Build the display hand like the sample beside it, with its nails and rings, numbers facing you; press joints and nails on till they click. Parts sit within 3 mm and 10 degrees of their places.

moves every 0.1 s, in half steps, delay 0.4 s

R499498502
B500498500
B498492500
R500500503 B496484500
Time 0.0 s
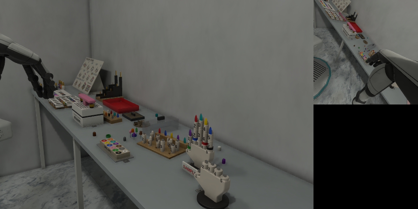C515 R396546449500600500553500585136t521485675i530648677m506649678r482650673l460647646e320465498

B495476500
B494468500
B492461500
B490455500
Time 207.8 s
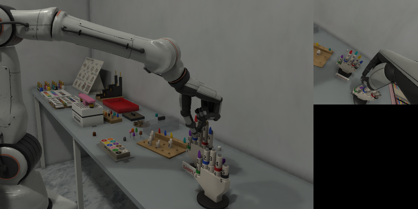C515 R532572462508599506586490550000t522554675i523578676m509562604r486557592l469555584e401496427

R462510625492496494500
R465528620494496495500
R464542619494496495500
R464548619494496495500
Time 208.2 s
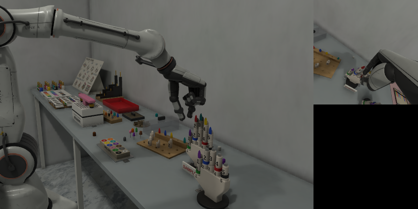C515 R525568488511599500585491552002t521549677i523583678m509562606r486557594l470556585e398496426

R464548616494496495500
R465550617492496497500
R464552616492496497500
R465550614494496495500
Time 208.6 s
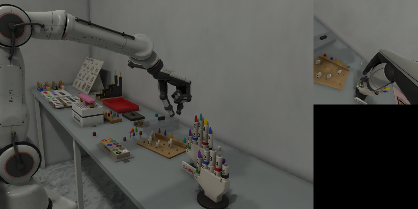C515 R517574514515599493583491555002t521549677i523583678m509562606r486557594l470556585e404496430

R466546606496496495500
R471542596497496498500
R477538576498498499500
R482534552500498497500
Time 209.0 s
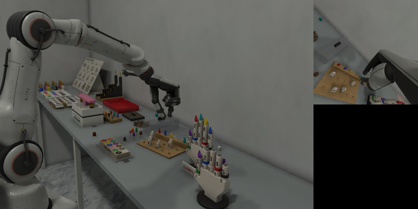C515 R511584537518598487582493557002t521549677i523583678m509562606r486557594l470556585e413498444

R490530525
R498526509
R500516500
R501504498502500501500
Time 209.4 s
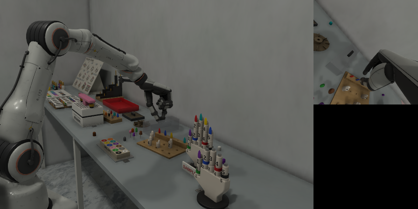C515 R504595559521596483580493559002t521549677i523583678m509562606r486557594l470556585e418504459

hold
hold
hold
hold
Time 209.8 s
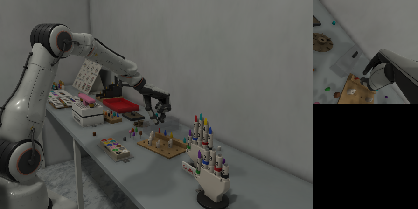C515 R503600562521596483580493560002t521549677i523583678m509562606r486557594l470556585e419506463

R500498497
R499496494
hold
R500498497
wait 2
